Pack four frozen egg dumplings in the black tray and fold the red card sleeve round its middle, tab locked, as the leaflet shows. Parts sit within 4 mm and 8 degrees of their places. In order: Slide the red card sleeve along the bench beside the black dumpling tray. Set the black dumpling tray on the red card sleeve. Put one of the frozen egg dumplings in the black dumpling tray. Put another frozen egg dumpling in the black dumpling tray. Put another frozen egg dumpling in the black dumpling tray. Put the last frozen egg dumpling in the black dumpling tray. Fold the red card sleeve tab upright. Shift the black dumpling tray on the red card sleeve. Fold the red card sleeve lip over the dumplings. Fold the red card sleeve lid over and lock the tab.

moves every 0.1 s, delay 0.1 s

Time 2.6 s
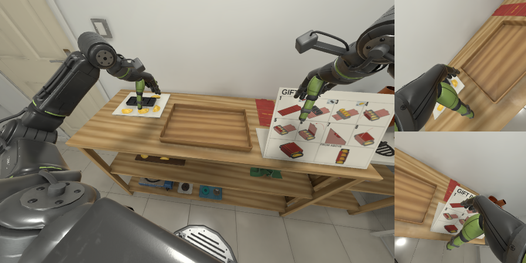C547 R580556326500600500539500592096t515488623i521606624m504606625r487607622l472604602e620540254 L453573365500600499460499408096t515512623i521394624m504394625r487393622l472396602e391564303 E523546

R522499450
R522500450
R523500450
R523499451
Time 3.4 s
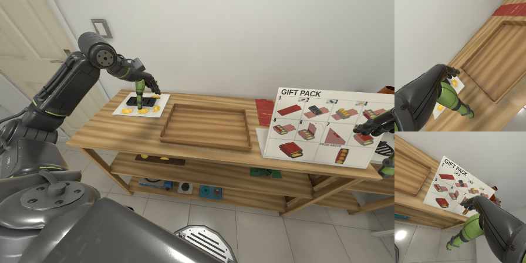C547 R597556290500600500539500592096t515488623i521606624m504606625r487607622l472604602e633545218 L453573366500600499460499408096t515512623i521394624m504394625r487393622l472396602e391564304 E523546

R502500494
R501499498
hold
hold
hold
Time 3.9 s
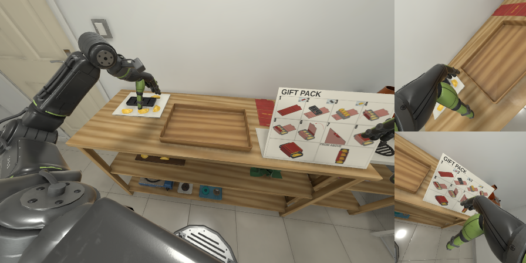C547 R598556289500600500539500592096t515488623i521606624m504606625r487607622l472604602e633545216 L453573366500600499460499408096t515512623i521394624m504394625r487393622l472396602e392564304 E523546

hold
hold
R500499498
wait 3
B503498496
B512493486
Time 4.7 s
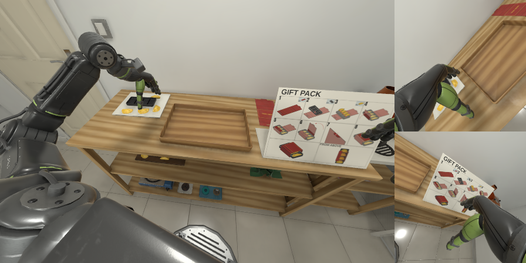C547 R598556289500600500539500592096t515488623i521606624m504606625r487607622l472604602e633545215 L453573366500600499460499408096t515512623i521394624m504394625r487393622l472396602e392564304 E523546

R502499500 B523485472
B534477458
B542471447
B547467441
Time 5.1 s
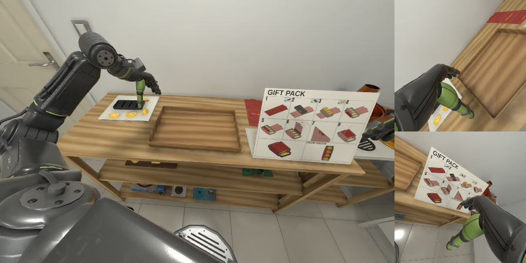C547 R599555289500600500539500592096t515488623i521606624m504606625r487607622l472604602e637545215 L454573366501600500460500409096t515512623i521394624m504394625r487393622l472396602e398564309 E524546

B551464437
B551464437
B547467440
B543470445
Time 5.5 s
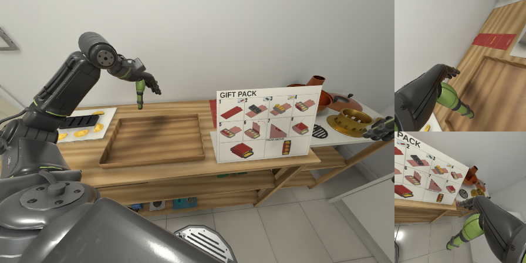C547 R598556288500600500539501592096t515488623i521606624m504606625r487607622l472604602e635545214 L453573365500600499460499408096t515512623i521394624m504394625r487393622l472396602e395564307 E523546

B536476455
B526483468
B514490482
hold
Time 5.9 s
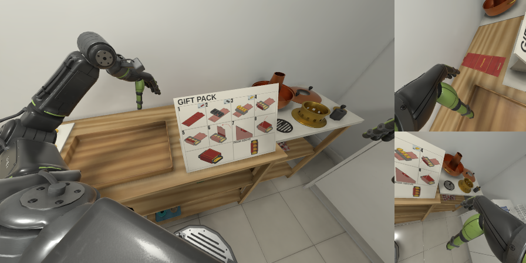C547 R597556288499600500539501592096t515488623i521606624m504606625r487607622l472604602e631544214 L453573365499600499460499408096t515512623i521394624m504394625r487393622l472396602e390563303 E523546

hold
hold
hold
R503502503
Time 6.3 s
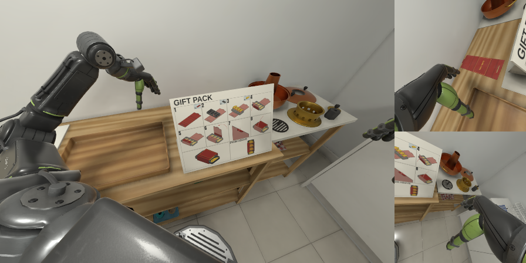C547 R598555288500600500539500592096t515488623i521606624m504606625r487607622l472604602e634545216 L453573365500600500460500408096t515512623i521394624m504394625r487393622l472396602e392564304 E523546

hold
hold
hold
hold
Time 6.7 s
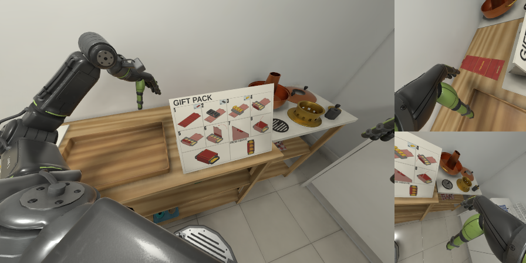C547 R598556289500600500539500592096t515488623i521606624m504606625r487607622l472604602e633545216 L453573365500600499460499408096t515512623i521394624m504394625r487393622l472396602e391564304 E523546

hold
L502502502
L504506506
L509515515500502500500
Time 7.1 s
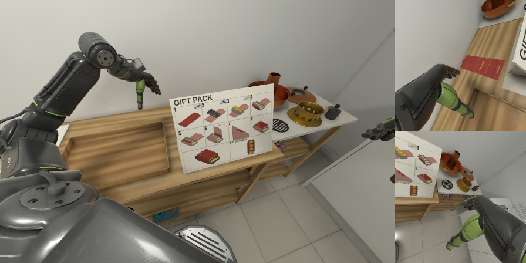C547 R598556289500600500539500592096t515488623i521606624m504606625r487607622l472604602e633545216 L454574366500600499460499408096t515512623i521394624m504394625r487393622l472396602e392565305 E523546

L515523525500503500500
L522528537501503500500
L527531545501504500500
L530532549501504500500
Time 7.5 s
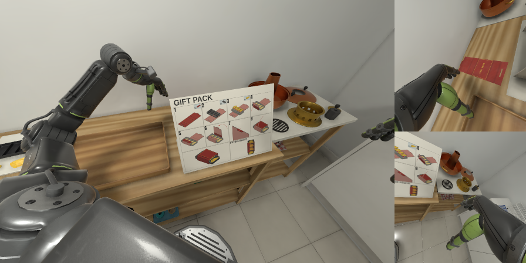C547 R598556289500600500539500592096t515488623i521606624m504606625r487607622l472604602e633545216 L461585379500600499456500410096t515512623i521394624m504394625r487393622l472396602e404573314 E523546

L530532549501504500500
L529531549502505500500
L529531549502505499500
L527531545502504499500
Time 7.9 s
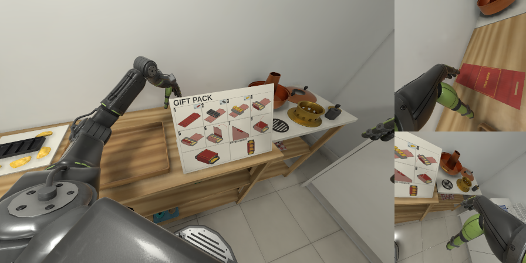C547 R598556288500600500539500592096t515488623i521606624m504606625r487607622l472604602e633545215 L474599400500600499449500414096t515512623i521394624m504394625r487393622l472396602e423578324 E523546

L523531539502503500500
L516529527502502500500
L509526516
L503518507
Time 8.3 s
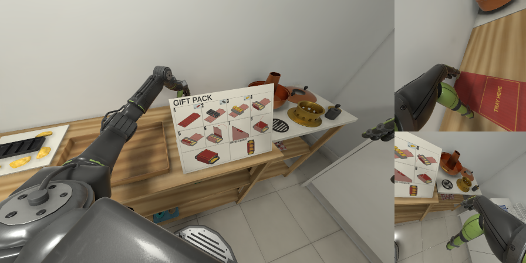C547 R598556288500600500539500592096t515488623i521606624m504606625r487607622l472604602e632545215 L483612415500600500446500416096t515512623i521394624m504394625r487393622l472396602e438578328 E523546

L500509502501500500500
L499503500
hold
hold
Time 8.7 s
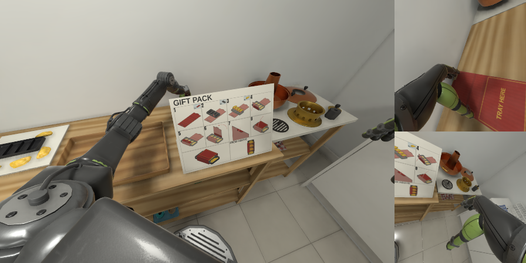C547 R598556288500600500539500592096t515488623i521606624m504606625r487607622l472604602e633545215 L483616416500600501445501416096t515512623i521394624m504394625r487393622l472396602e439579328 E523546

hold
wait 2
L499497498
hold
hold
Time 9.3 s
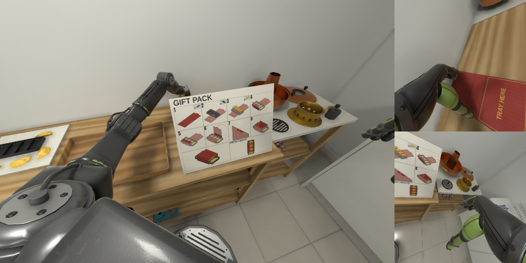C547 R598556288500600500539500592096t515488623i521606624m504606625r487607622l472604602e633545215 L483616416500600501446501416096t515512623i521394624m504394625r487393622l472396602e438579328 E523546

hold
L500500499
L500502497
L500504497
L500504498
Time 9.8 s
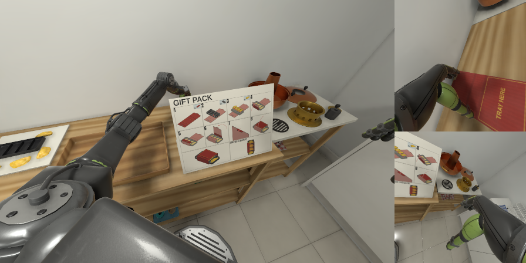C547 R598556288500600500539500592096t515488623i521606624m504606625r487607622l472604602e633545215 L483617416500600501446501416096t515512623i521394624m504394625r487393622l472396602e438580328 E523546

L500504499
L499505499
L499505499
L500504499
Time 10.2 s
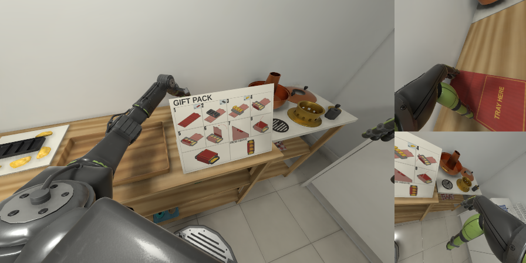C547 R598556288500600500539500592096t515488623i521606624m504606625r487607622l472604602e633545215 L483620416500600501446501416096t515512623i521394624m504394625r487393622l472396602e438581327 E523546

L500504499
L500504499
L499504499
L499504499
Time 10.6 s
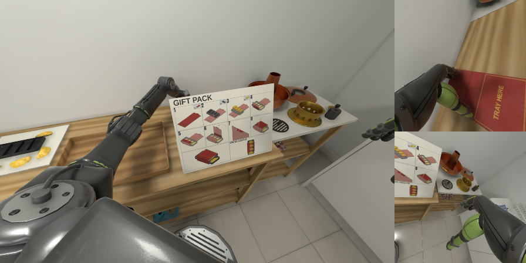C547 R598556288500600500539500592096t515488623i521606624m504606625r487607622l472604602e633545215 L484622416501600501446501416096t515512623i521394624m504394625r487393622l472396602e439581327 E523546

L499505499
L500505499
L500504499
L499499499
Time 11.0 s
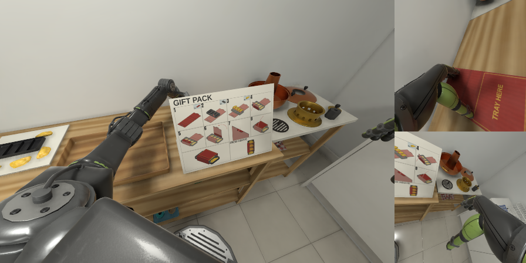C547 R598556288500600500539500592096t515488623i521606624m504606625r487607622l472604602e633545215 L483624416501600501446501416096t515512623i521394624m504394625r487393622l472396602e439582327 E523546

hold
hold
hold
L500499499
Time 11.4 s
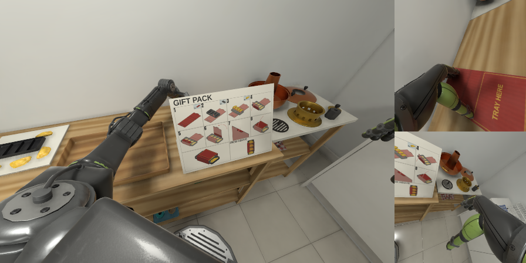C547 R598556288500600500539500592096t515488623i521606624m504606625r487607622l472604602e633545215 L483624416501600501446501416096t515512623i521394624m504394625r487393622l472396602e439582327 E523546

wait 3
L500501499
L500502499
L499503499
L498503499
L497503498499499500500
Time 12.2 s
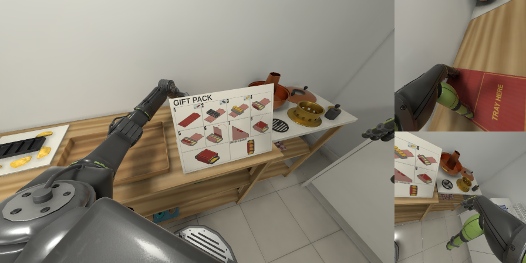C547 R598556288500600500539500592096t515488623i521606624m504606625r487607622l472604602e633545216 L483624416501600502446502416096t515512623i521394624m504394625r487393622l472396602e439582327 E523546

L492503497499495500500
L486503495499490501500
L479503493499486501500
L476504491499483500500m499501501
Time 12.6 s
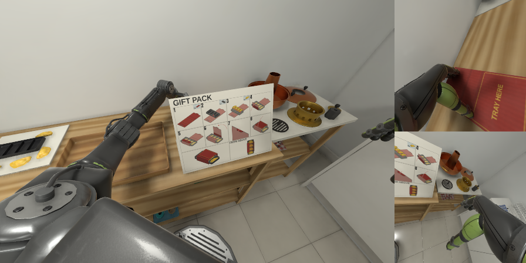C547 R598556288500600500539500592096t515488623i521606624m504606625r487607622l472604602e632545216 L479624415501600502457502410096t515512623i521394624m505392625r487393622l472396602e434585325 E523546

L475504490499481500500
L475503489499480501500m499502501
L476504488499481501500t500501500
L476504487499481500500m499503501
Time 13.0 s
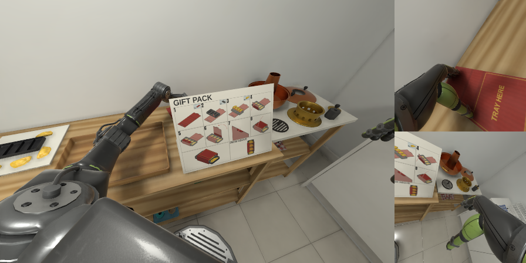C547 R598556289500600500539500592096t515488623i521606624m504606625r487607622l472604602e633545216 L469624411500600503483503402096t515512623i521394624m504392625r487393622l472396602e426588321 E523546

L476504487498481500500t500501500
L477504489498481501500
L477504490499481501500m499503501
L478504490499481500500
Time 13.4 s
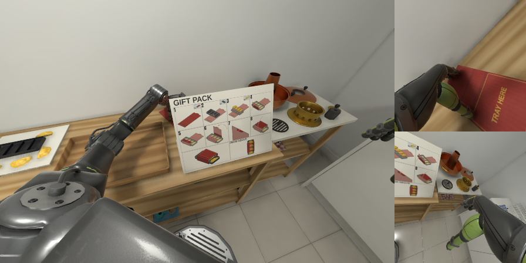C547 R598556289500600500539500592096t515488623i521606624m504606625r487607622l472604602e633545216 L460624407500600503510503401096t515513623i521394624m504393625r487393622l472396602e421589317 E523546

L478504489498480500500
L479504489498480500500m499503500
L480504488498481500500t501500500
L482504488498481500500m498504500
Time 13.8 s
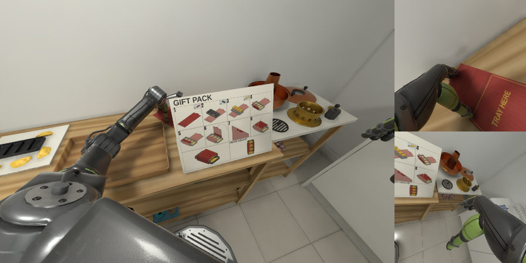C547 R598556289500600500539500592096t515488623i521606624m504606625r487607622l472604602e632545216 L452624403500600503537502407096t515513623i521394624m505393625r487393622l472396602e419591315 E523546

L484504489498483500500
L487504490498486500500m498503501
L491504492499490500500
L495504495499494500500t499499500
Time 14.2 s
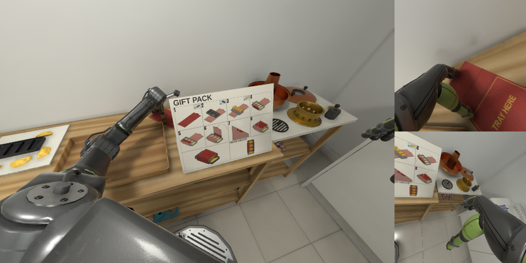C547 R598556289500600500539500592096t515488623i521606624m504606625r487607622l472604602e632545216 L447624400499600503555503417096t516513623i521394624m504394625r487393622l472396602e418592314 E523546

hold
hold
L498504498t498498500
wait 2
Lt499497501m499503502
Lt499496501
hold
Lt499495501
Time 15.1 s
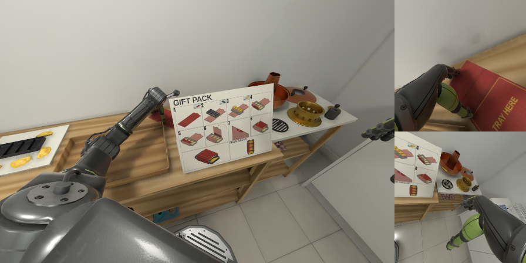C547 R598556289500600500539500592096t515488623i521606624m504606625r487607622l472604602e632545216 L447624399499600503557503418096t515510623i521394624m504394626r487393622l472396602e419592315 E523546

hold
Lt500497500
Lt500498500m498503500
hold
Lt500497501
Lt500497501
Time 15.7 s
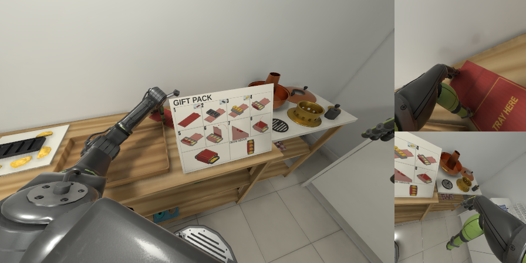C547 R598556289500600500539500592096t515488623i521606624m504606625r487607622l472604602e632545216 L446624399499600502556502418096t515510623i521394624m504394625r487393622l472396602e419592315 E523546

Lm499502501
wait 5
Lm500502501
hold
hold
Lt500497501m500502500
hold
hold
Lt500498500
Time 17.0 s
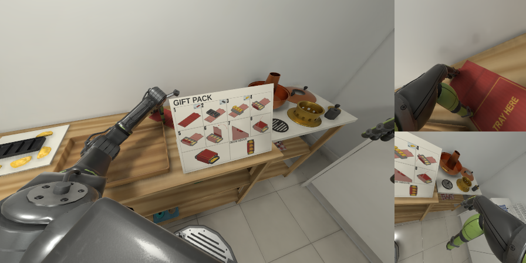C547 R598556289500600500539500592096t515488623i521606624m504606625r487607622l472604602e632545216 L446624399499600502557502418096t515510623i521394624m504394625r487393622l472396602e419592315 E523546

hold
hold
Lt500497501
hold
hold
Lm499501501
hold
hold
Lt500498500m499501501
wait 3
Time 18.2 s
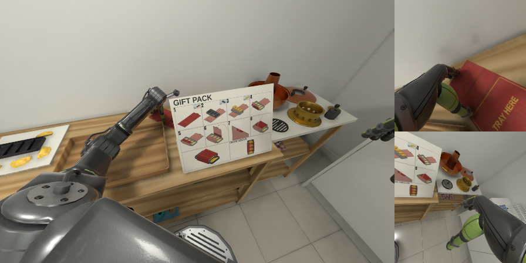C547 R598556289500600500539500592096t515488623i521606624m504606625r487607622l472604602e632545216 L446624399499600502557502418096t515509623i521394624m504394625r487393622l472396602e419592315 E523546

Lt500499500
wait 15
Lt501498501
hold
hold
Lm500501500
hold
hold
hold
hold
hold
Lt500498500
hold
hold
Lm499501501
hold
hold
hold
hold
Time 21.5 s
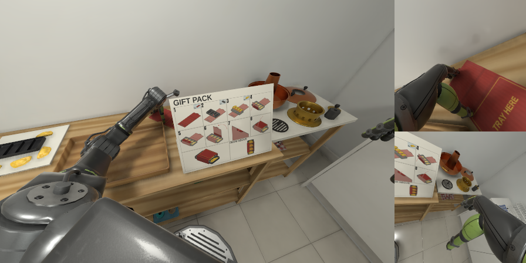C547 R598556289500600500539500592096t515488623i521606624m504606625r487607622l472604602e632545216 L446624399499600502557502418096t515510623i521394624m504394625r487393622l472396602e419592315 E523546

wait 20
L499504498499498500500
L499503498499497500500
L501503496499494499500m499501501
L503503494499489499500
L505503493499486500500
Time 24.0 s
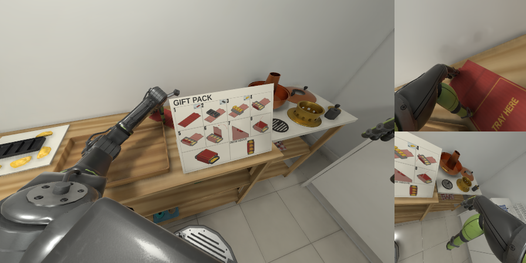C547 R598556289500600500539500592096t515488623i521606624m504606625r487607622l472604602e633545216 L447624398499600502562502421096t514508623i521394624m504391625r487393622l472396602e421592315 E523546

L505503493499484500500
L507503493499484500500m499504501
L508503494499484500500t502500500m499505501
L508503495499484499500t503500500
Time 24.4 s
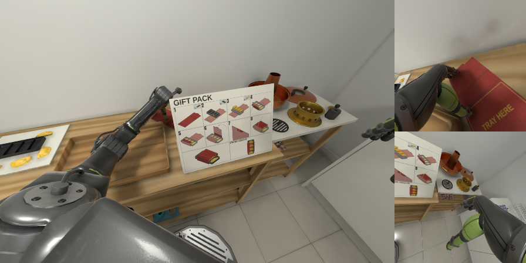C547 R598556289500600500539500592096t515488623i521606624m504606625r487607622l472604602e633545216 L449624396499600501578502437096t514508623i521394624m504391625r487393622l472396602e428593318 E523546

L508503495499485499500m499506500
L506503496499490500500
L504502497500494500500m499507501
Lm500505501
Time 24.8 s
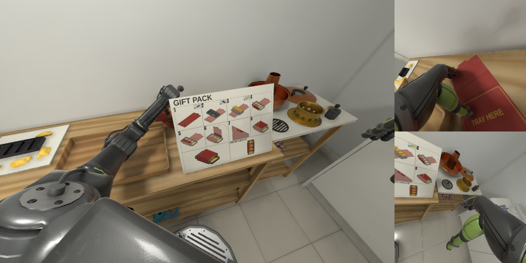C547 R598556289500600500539500592096t515488623i521606624m504606625r487607622l472604602e633545216 L452624395498600501587502452096t515507623i521394624m503394625r487393622l472396602e433593320 E523546

Lt502501500
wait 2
Lm500503501
hold
L501497499
L501490499m501502501
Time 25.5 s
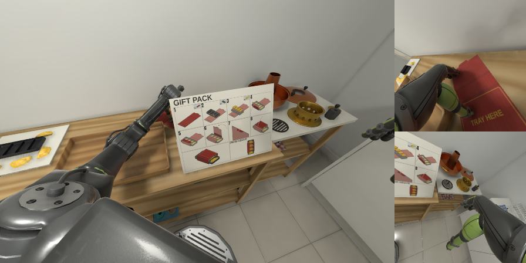C547 R598556289500600500539500592096t515488623i521606624m504606625r487607622l472604602e633545216 L452624395498600501588502453096t516508623i521394624m503395625r487393622l472396602e434593320 E523546

L500483499t499502501m501500500
L499481499t498504500m501497499
L499487499m500497499
L500494499
